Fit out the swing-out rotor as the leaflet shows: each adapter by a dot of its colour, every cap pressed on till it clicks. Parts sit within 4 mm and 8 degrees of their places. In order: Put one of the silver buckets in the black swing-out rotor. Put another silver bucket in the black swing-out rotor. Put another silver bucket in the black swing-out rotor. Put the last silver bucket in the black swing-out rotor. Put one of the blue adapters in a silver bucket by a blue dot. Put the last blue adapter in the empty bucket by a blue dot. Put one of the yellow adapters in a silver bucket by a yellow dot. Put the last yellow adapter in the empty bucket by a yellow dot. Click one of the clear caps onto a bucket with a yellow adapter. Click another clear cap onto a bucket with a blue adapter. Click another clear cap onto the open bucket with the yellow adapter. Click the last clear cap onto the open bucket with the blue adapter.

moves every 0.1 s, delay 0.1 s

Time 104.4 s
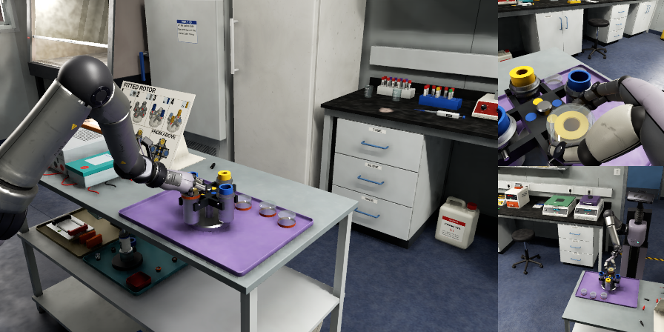C521 R459617512515570570598500479045t515510605i520567606m506567605r492536547e428532438

R499492500t498515498
R499491500
Rt500514499
hold
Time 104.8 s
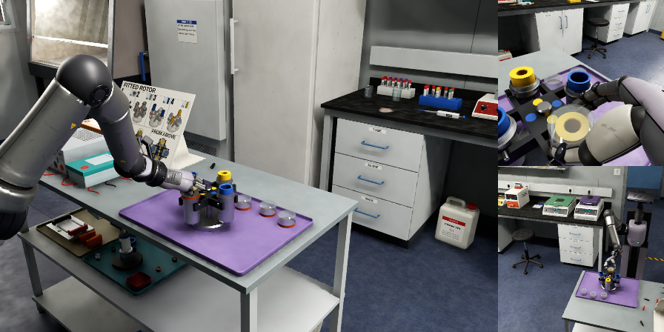C521 R460616512515571569598500479045t513510604i520567605m506567605r492536547e427530437

hold
hold
Rt502516498m499492498
R499499500
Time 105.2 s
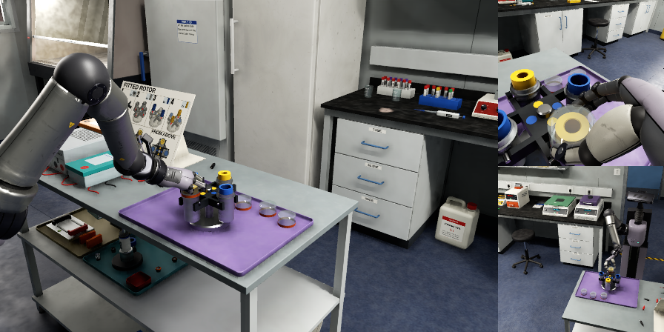C521 R459615512515571569598500479045t513509605i519566605m506567605r492536547e427530437

R499502500
R499504500t501512499i500495500m500494499
R499504500t500504500i500498500m500498500
Rt500499500i500501500m500501500
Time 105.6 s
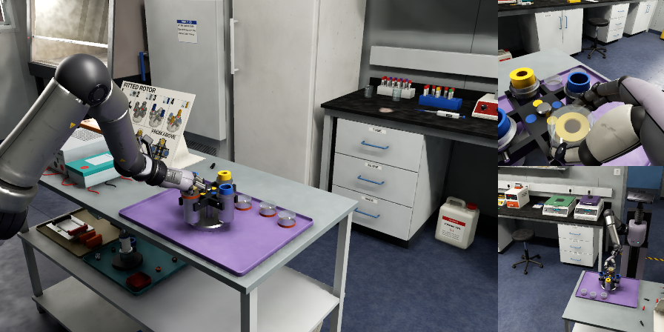C521 R460616512515571569598500479046t513509605i519567606m505568605r492536547e427531437

Rt500498500i500502500m500502500
Rt500497500i500503500m500503500
Rt500496500i500504500m500504500
Rt500495500i500507500m500506500r500499504
Rt500497500i500505500
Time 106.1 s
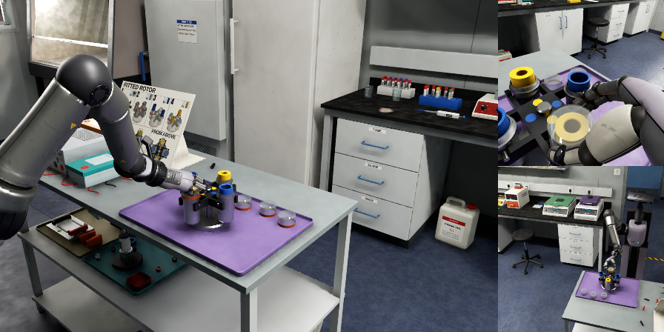C521 R459616512515570569598500479052t513506605i519570606m505571605r492536547e427531437

Rr500499505
Rr500499504
R499497501r500499504
R499485501
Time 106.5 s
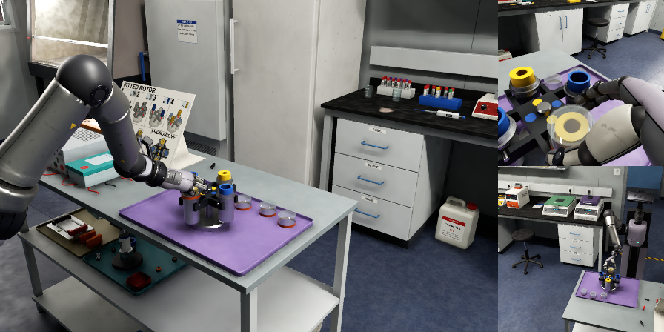C521 R459616512515570569598500479060t513503605i520575606m505575605r492534553e427531437

R499472501
R498462500
R498461500
R498471500
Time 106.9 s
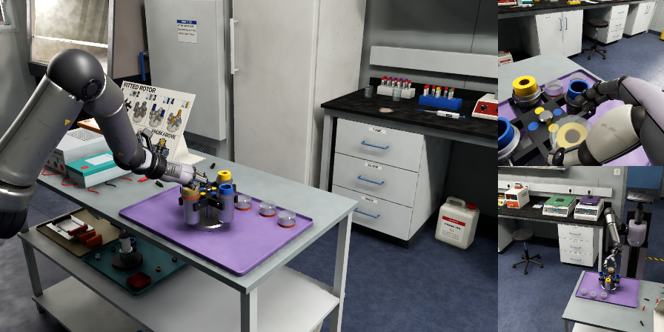C521 R459608512515570569598500479060t513503605i520575606m505575605r492534555e422526433

hold
hold
hold
hold
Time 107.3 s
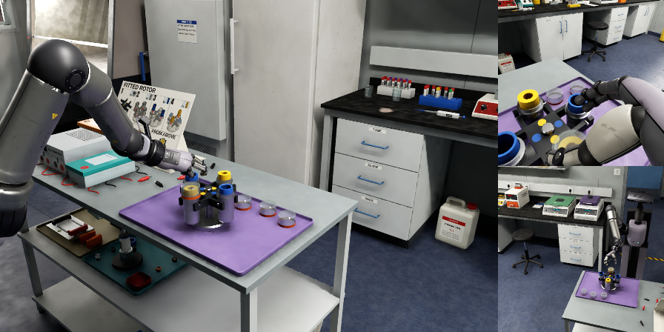C521 R459603512515571569598500479060t513503605i520575606m505575605r492534555e420524431

hold
B501497500
B506489500
B513477500
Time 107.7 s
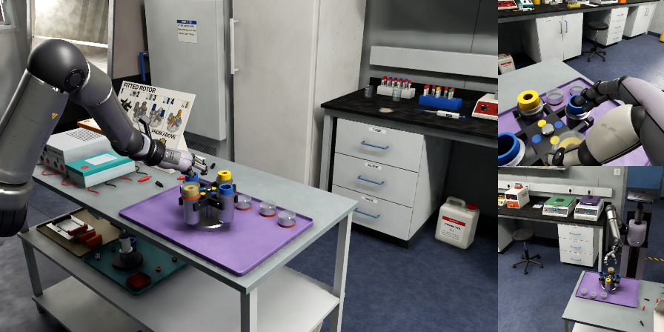C521 R460603511515570569598500479060t513503605i520575606m505575605r492534555e422524431

B519466500
B524456500
B528449500
B530445500
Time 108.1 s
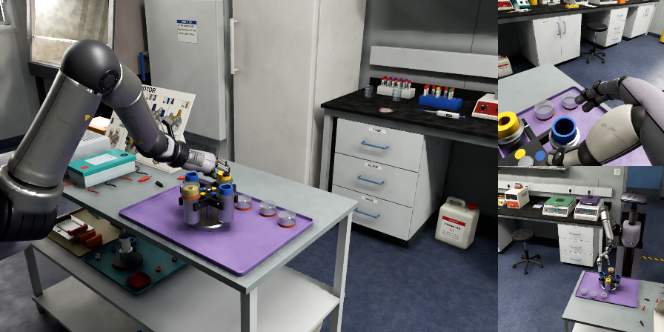C521 R480603508515571569598500479060t513503605i520575606m505575605r492534555e441524427

B530445500
B529446500
B527451500
B523458500
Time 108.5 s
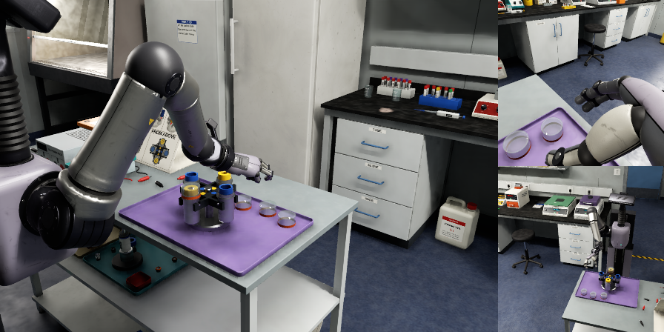C521 R506603503515571569598500479060t513503605i520575606m505575605r492534555e466524422

B518468500
B511479500
hold
hold
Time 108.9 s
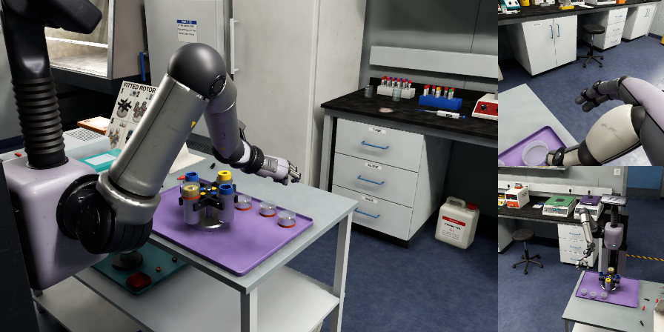C521 R518603501515571569598500479060t513503605i520575606m505575605r492534555e477524421

hold
hold
hold
hold
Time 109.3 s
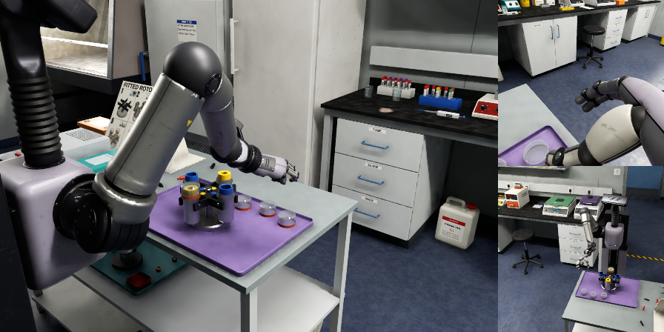C521 R517603501515571569598500479060t513503605i520575606m505575605r492534555e477524420

hold
hold
R499507503501500500500
R501516506502500500500t500498500i500502500m500502500
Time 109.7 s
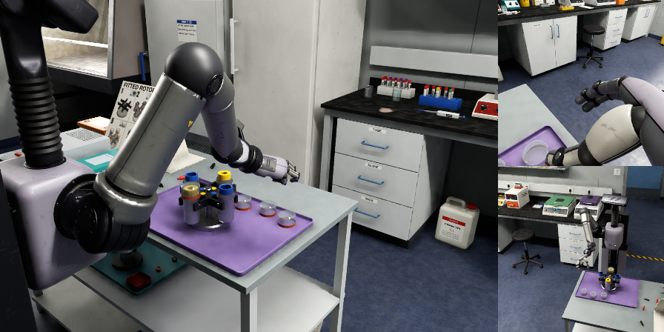C521 R516603501515570569598500479060t513503605i520575606m505575605r492534555e477524420

R502533511503500499500
R502546513504500499500
R502556515505500499500
R502559514505500499500
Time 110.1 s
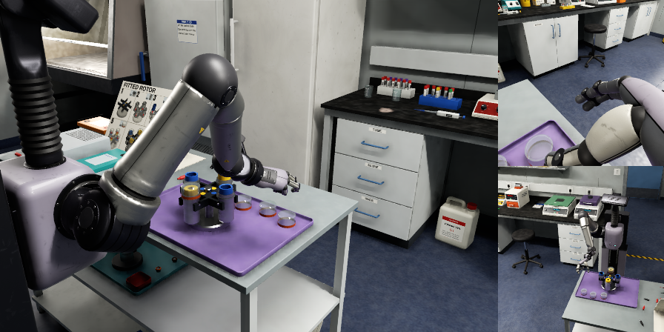C521 R517613504515568571598500479064t513501605i520577606m505577605r492534555e482529426

R501553512504499499500
R500543509503499499500
R499527506
R499514503
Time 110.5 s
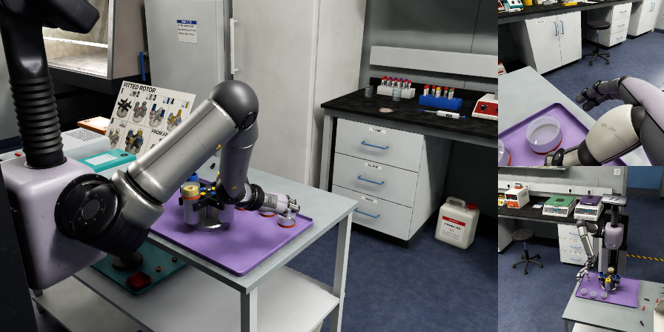C521 R518630508515565574598500480064t513501605i520577606m505577605r492534555e491542436

R499505501501500500500
hold
hold
hold
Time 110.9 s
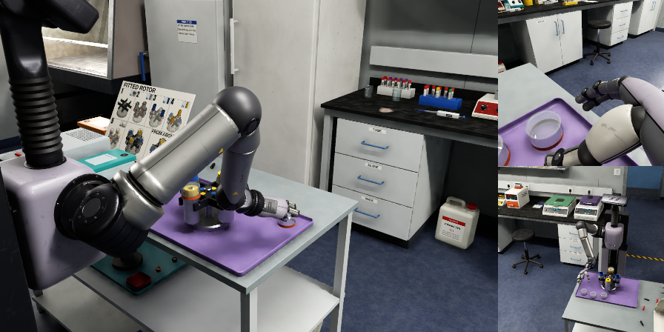C521 R518632508515564575598500480064t513501605i520577606m505577605r492534555e492545438

R504500511
R510501521
R515506530
R516512532
R513521526
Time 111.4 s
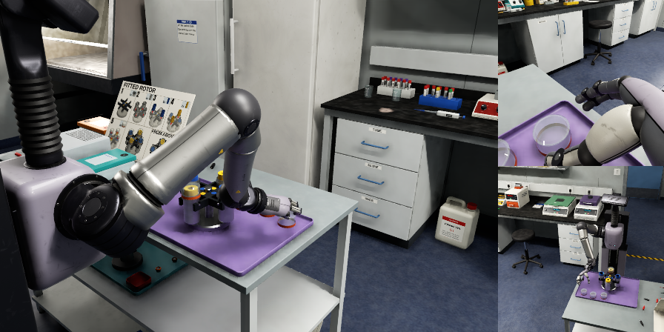C521 R521633513515564575598500480064t513501605i520577606m505577605r492534555e492547441

R509526518t500503500i500497500m500496500
R505525510t500511500i500490500m500490500
R502520505t500510500i500496500m500495500r500500499
R500512502t500501500m500498500r500500501
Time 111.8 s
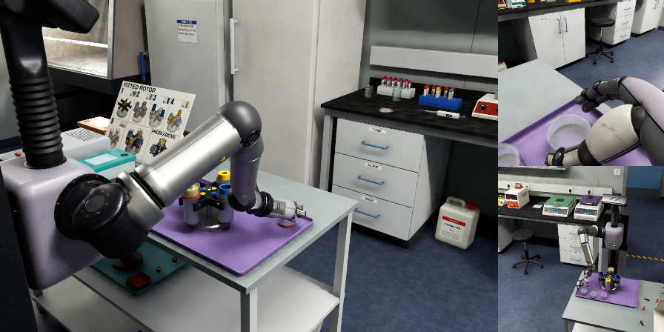C521 R525640520515564575598500480056t513505605i520573606m505573605r492534555e493554447

R499506500t500499500i500499500m500499500r500500501
Rt501516498i500491499m500491499r500500499
Rt502532493i499483498m500484497r500500497
Rt503540487i499480496m500480494
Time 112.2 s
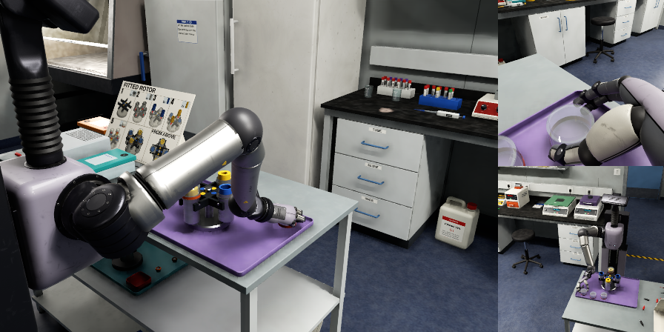C521 R525643521515564575598500480046t513510605i520568605m505569605r492534555e493557448

Rt503535490i499482497m500482495r500500498
Rt502532491r500500498
Rt501525494i498486498m499486497r500500498
R499498500t501517497i498490499m499490498r500500498
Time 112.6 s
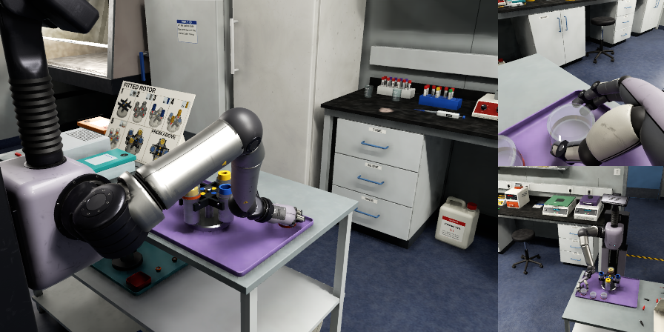C521 R525643521515564575598500480044t513512605i521568605m506568605r492534552e493557448

R499492500t500511498i499493499m500493499r500500498
R497483500t500508499i500495499m500494499r500500498
R492468499t500507500i500496500m500495500r500501498
R484455497499500500500t501507500
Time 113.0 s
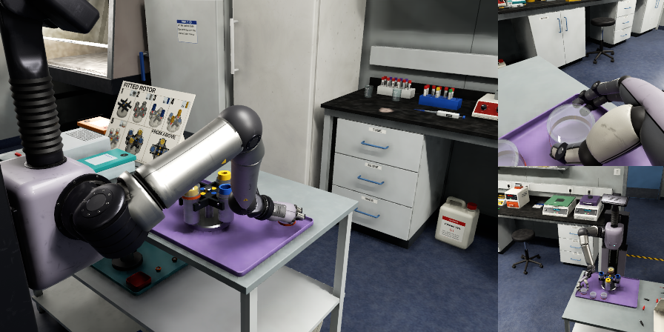C521 R525641521515564575598500480046t513509604i520568605m505568605r492534549e493556448

R474445496t501512499i499495500m500494499
R464441494498500500500t502518497i499492499m500491498r500501500
R454443492498500500500t502522496i499490498m500489497r500501499
R447447491497500500500i499490499
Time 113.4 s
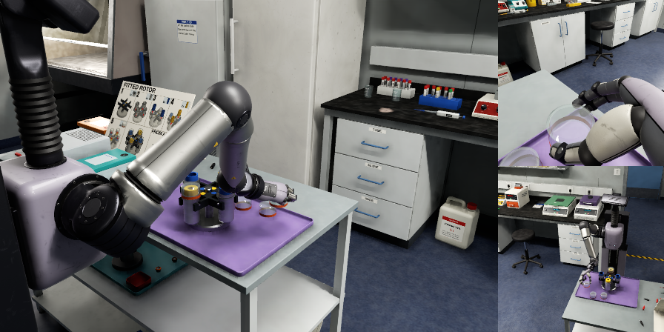C521 R515622519515565574598500480045t513510604i520567605m505567605r492536548e485540442

R441453490497500501500t501519497i499491499m500490498
R437459489497500501500t500517498i499492499m500491498
R437468489497500501500t500515498i499493499m500492498
R441478489497500500500t500514498m500493498
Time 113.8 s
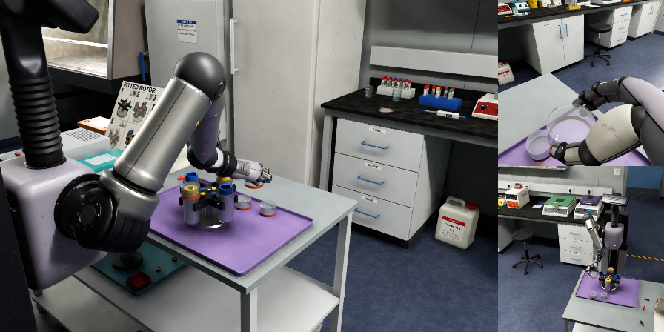C521 R496608516515567572598501479045t513510604i520567605m505567605r492536548e474528437

R451491492497500500500t500513499i500494500
R464501494m500493499r500501499
R478505497t500515498
Rt501517498i499493499m500492499
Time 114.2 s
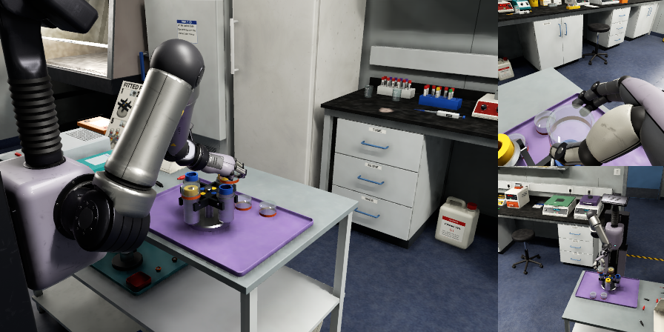C521 R484606513515569571598500479045t513510605i520567606m505568605r492536547e468525437

R495502499i499492499m500491498
hold
Rt501516498i499493499m500492498
Rt501515498
hold
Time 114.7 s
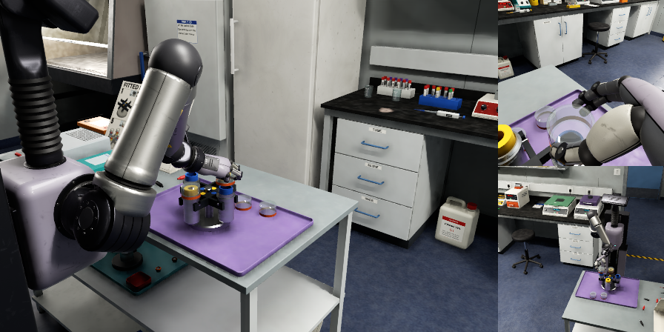C521 R482607513515569571598500479045t513510605i520567605m505567605r492537547e467525438

hold
R500505501500500501500t501516498
R500511502499500502500
R500516502
R500517502
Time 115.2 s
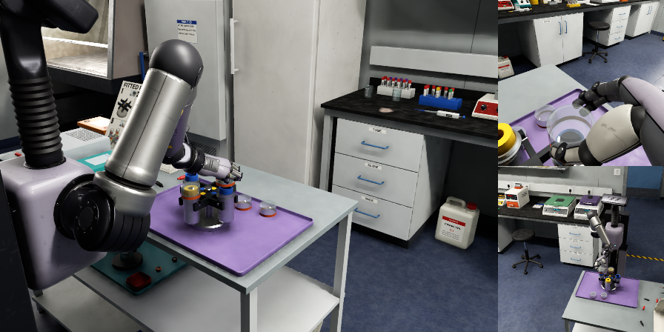C521 R483609513514570570598501479045t513510605i520567605m505567605r492537547e467525439

R499515501
R499513500
R499510500
R499509500
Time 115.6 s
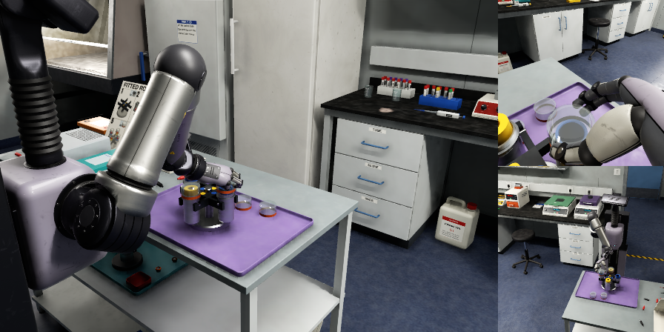C521 R483614514514570570598502479045t513510605i520567605m505567605r492537547e468528443

R500508500
R500507500
R500507500
R499507500
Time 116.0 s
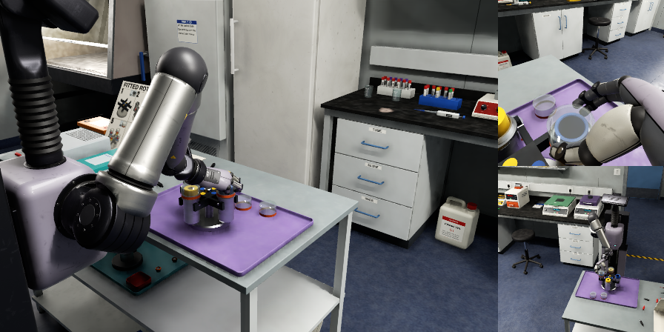C521 R483616514514570570598502480045t513510605i520567605m505567605r492537547e469529444

hold
R500504501
R500498501t499517497i499492499m499491498
R500493501
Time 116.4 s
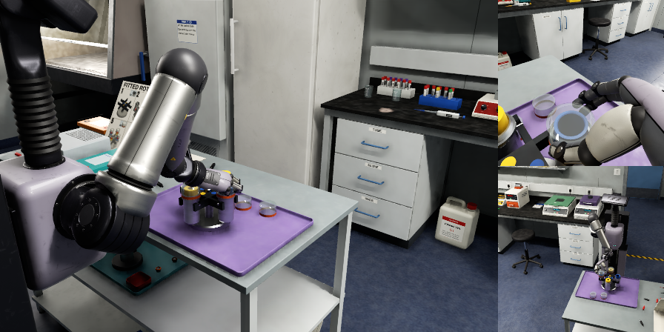C521 R483617513514570570598501480045t514510604i520567605m506567605r492537547e469529445

R500492501
Rt500517498
hold
hold
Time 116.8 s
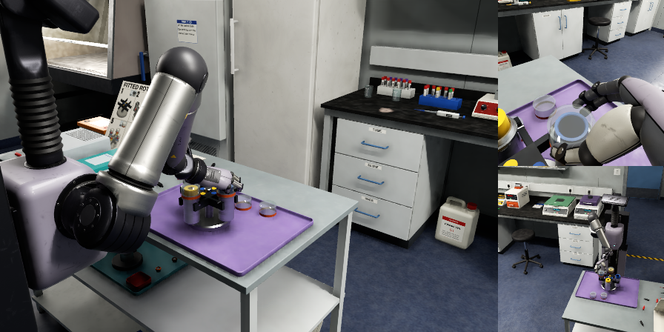C521 R483615514513570570598502479045t513510604i519567605m505567605r492537547e468528443

hold
Rt501516498i500493499m500492498
hold
R499502499
R499504499t501512499i500495500m500494499
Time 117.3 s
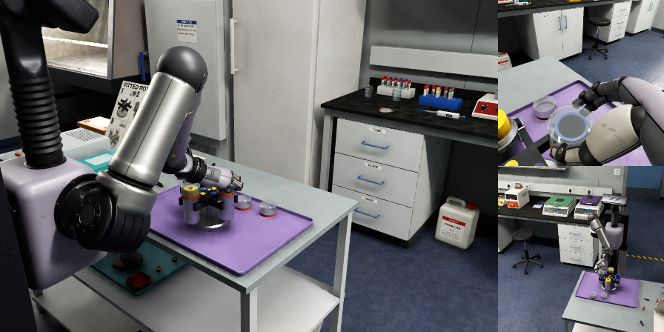C521 R483615514513570570598502479045t513510604i520567605m505567605r492537547e468528443

Rt500504500i500498500m500498500
R499502500t500499500i500501500m500501500
Rt500498500i500502500m500502500
R499500500t500497500i500503500m500503500
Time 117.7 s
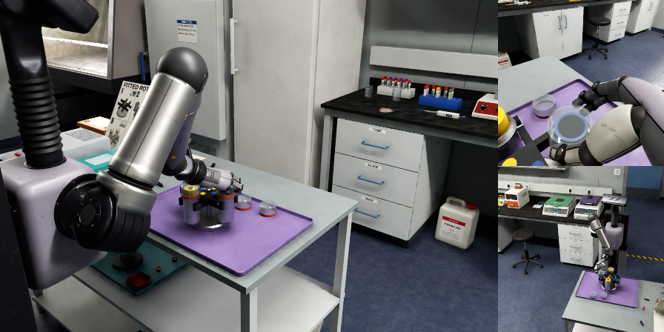C521 R483616514513570570598502479047t513508604i520568605m505568605r492537547e469529444

Rt500496500i500504500m500504500
Rt500495500i500506500m500506500r500498504
Rt500497500r500499504
Rr500499504
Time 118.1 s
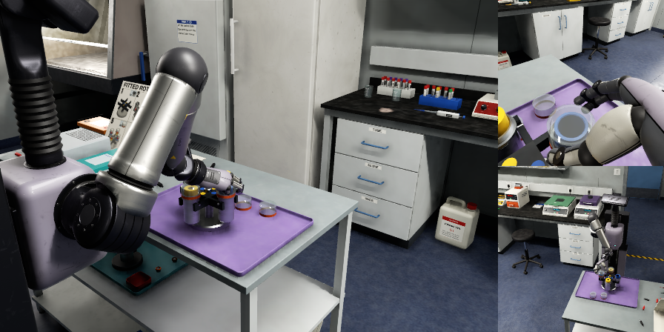C521 R483616514514570570598502479059t513503604i520574605m505575605r492535550e469529444

Rr500499505
R500497500t500498500i500503500m500502500
R503487501501498500500r500499503
R509476502501495500500
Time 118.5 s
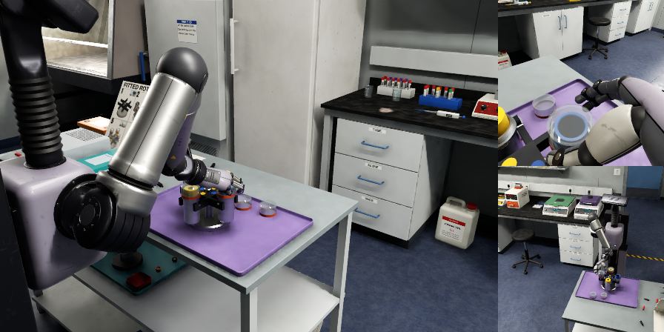C521 R483616514513570570598502480062t512502604i520577605m505576605r492534554e469529444

R520472505502489500500r500500501
R532475508503483499500
R540485510503478499500
R545495511503476499500
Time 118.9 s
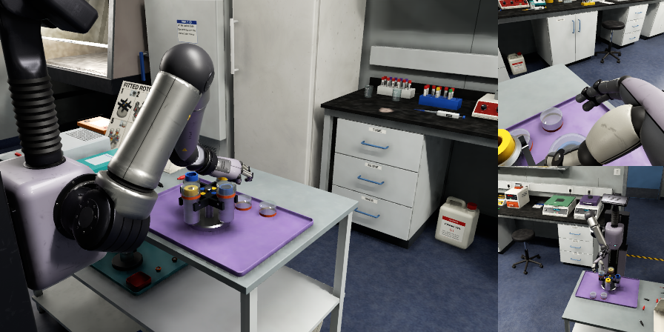C521 R489608516505568573600502492064t512501604i520578605m505577605r492534555e472526436

R546505511503475499500
R547514511504475499500
R546524511504475499500
R545534510504476500500
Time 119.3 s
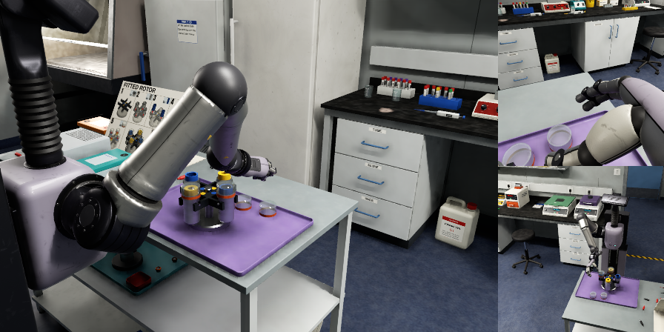C521 R503610520485566574598501519064t512501604i520578605m505577605r492534555e486532427

R536544507503481500500
R526549504502488500500
R513548501
R505541501
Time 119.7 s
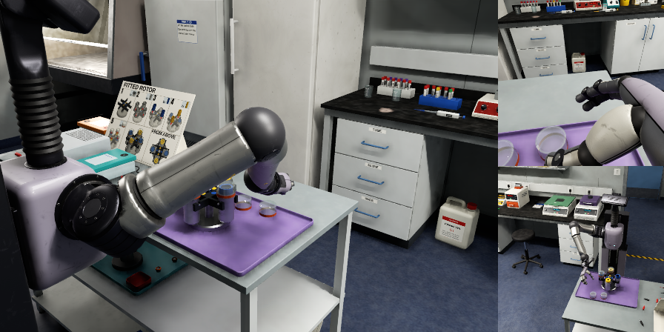C521 R513623522470564571592500538064t512501604i520578605m505577605r492534555e502550422

R501528500500499500500
hold
hold
hold
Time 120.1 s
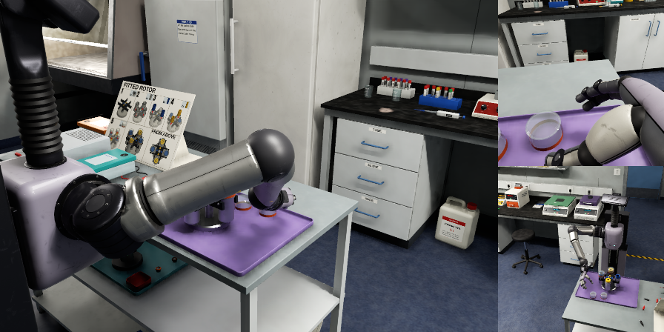C521 R514632522469564571592500540064t512501604i520578605m505577605r492534555e506560423

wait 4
R498499501
hold
hold
hold
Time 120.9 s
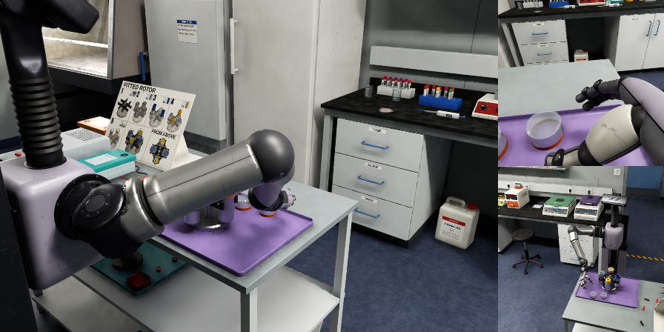C521 R514632522469563571592501539064t512501604i520578605m505577605r492534555e506560423

hold
R497500511
R496502523
R494507534
R494512537
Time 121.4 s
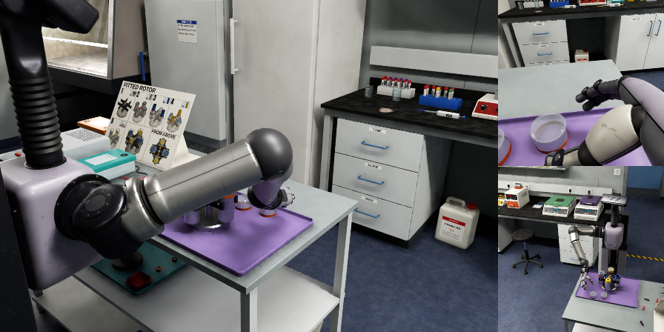C521 R514632526469564571592501539064t512501604i520578605m505577605r492534555e505560426

R495520530
R496525521t500504500i500496500m500496500
R498525512t500511500i500489500m500490500
R498520506i500495500m500495499r500500499
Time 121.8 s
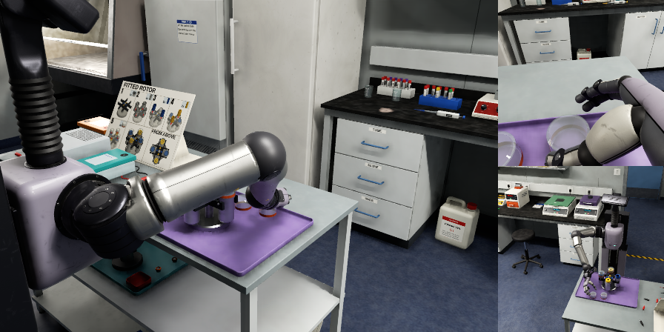C521 R512639535469564571592501540060t513503604i520575605m505575605r492534555e504565436

R499513502t500502500i500498500m500498500r500499500
Rt500502500i500498500m500499500
Rt501518498i499490499m500490499r500500499
Rt502533492i499482498m500483496r500500497
